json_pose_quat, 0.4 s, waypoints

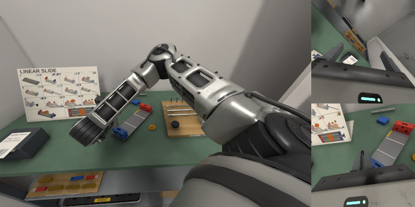R 504 -132 109, 72 -39 -57, -47 -88 0, 7. L 420 262 301, 0 0 -100, 0 100 0, 110. Base. Head -43 36. Camera 104 -59 446, 59 -55 -59, -68 -73 0
{"right": {"position": [0.504, -0.132, 0.109], "rotation": [0.114, 0.861, -0.215, 0.447], "gripper": 0.007}, "left": {"position": [0.420, 0.262, 0.301], "rotation": [0.000, 0.001, -1.000, 0.000], "gripper": 0.110}, "base": [0.000, 0.000, 0.000], "head": [-0.749, 0.628]}

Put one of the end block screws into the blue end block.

{"right": {"position": [0.509, -0.114, 0.107], "rotation": [0.111, 0.861, -0.217, 0.446], "gripper": 0.000}, "left": {"position": [0.421, 0.262, 0.301]}}
